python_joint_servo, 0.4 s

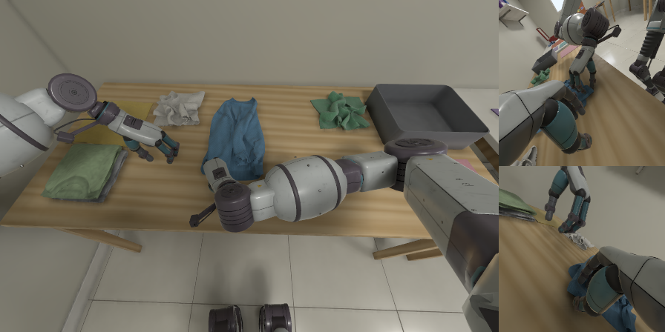R joints 82 30 -98 131 -4 -88 88, 521 82 809, 30 8 -95, 92 25 31, 29, tips 21 33 153, 30 83 154, 5 82 154. L joints 79 66 -61 111 105 -68 -60, 580 260 885, 0 0 -100, 8 100 0, 45, tips 22 -26 153, 30 -91 155, 6 -90 155. Torso joints 444. Base. Head -5 57. Camera 203 -6 1385, 54 -4 -84, -8 -100 0
right.servo_j([1.439, 0.531, -1.714, 2.290, -0.068, -1.543, 1.527])
right.gripper.move(0.029)
right.move_thumb(0.021, 0.033, 0.153)
right.move_index(0.030, 0.083, 0.154)
right.move_middle(0.005, 0.082, 0.154)
left.servo_j([1.376, 1.158, -1.066, 1.942, 1.838, -1.191, -1.041])
left.gripper.move(0.045)
left.move_thumb(0.022, -0.026, 0.153)
left.move_index(0.030, -0.091, 0.155)
left.move_middle(0.006, -0.090, 0.155)
torso.move(0.444)
base.move(0.000, 0.000, 0.000)
head.move(-0.080, 1.000)

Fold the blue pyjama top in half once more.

right.servo_j([1.439, 0.531, -1.714, 2.289, -0.070, -1.543, 1.528])
right.gripper.move(0.017)
right.move_thumb(0.021, 0.039, 0.153)
right.move_index(0.029, 0.076, 0.154)
right.move_middle(0.005, 0.074, 0.154)
left.move_thumb(0.021, -0.025, 0.154)
head.move(-0.077, 1.000)
